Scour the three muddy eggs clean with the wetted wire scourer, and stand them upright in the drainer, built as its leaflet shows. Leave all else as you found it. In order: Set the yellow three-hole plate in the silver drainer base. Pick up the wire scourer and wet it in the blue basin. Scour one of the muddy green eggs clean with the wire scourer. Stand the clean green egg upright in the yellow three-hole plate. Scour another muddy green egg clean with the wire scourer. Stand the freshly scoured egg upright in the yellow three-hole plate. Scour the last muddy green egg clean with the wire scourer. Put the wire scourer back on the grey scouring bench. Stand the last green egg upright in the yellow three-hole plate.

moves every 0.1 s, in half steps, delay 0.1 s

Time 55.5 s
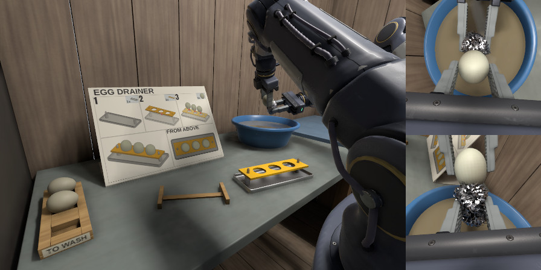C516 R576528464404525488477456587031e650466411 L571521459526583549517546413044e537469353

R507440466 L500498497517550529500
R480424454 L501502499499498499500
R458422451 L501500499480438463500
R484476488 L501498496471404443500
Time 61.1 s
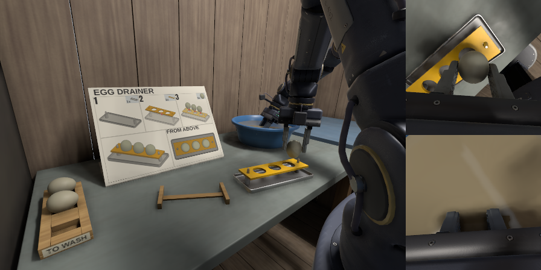C516 R570562475450587494488500599031e619471414 L574551392499600497593500463044e550447334

L484530491
L488534492
L494530495
L497522497
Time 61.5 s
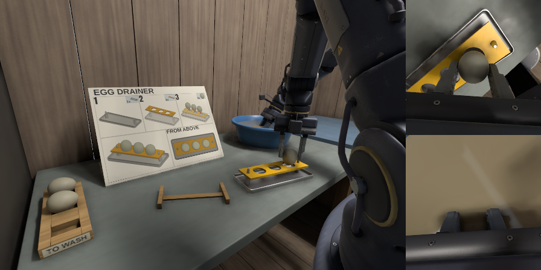C516 R570562475450587494488500599031e619471414 L571557390499600497593500463044e549449336

L500514497501500501513
L500506497
hold
hold
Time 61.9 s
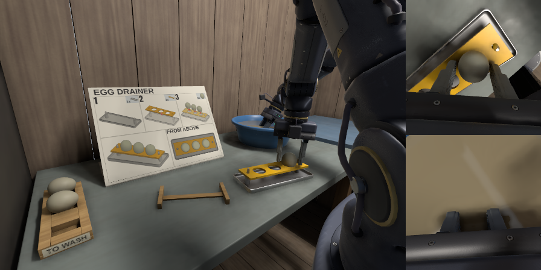C516 R570562475450587494488500599031e619471414 L571560390498600497593501463056e550450337

hold
hold
L500500500500524497500
L500500500500552497500
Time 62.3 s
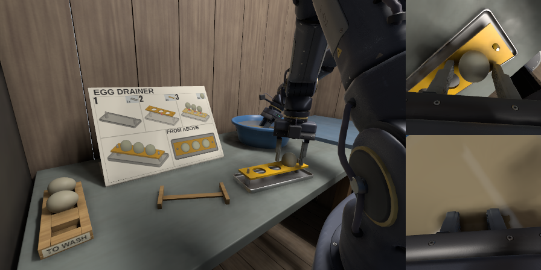C516 R570562475450587494488500599031e619471414 L571560390498600497593501462057e550450337

L500502500501580499500
L501502499501598499500
L501502501501608499500
L501502501501610496500
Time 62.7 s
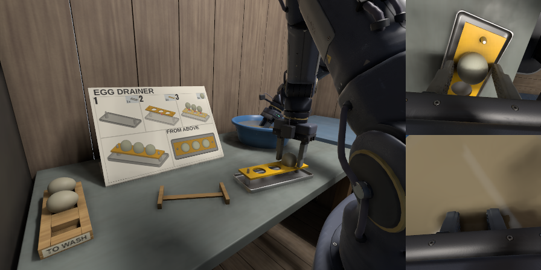C516 R570562475450587494488500599031e619471414 L571561391499600498556499417057e544451339

L501502501501610496500
L501502501503606497495
L501500501501588499500
L501500499501564499500
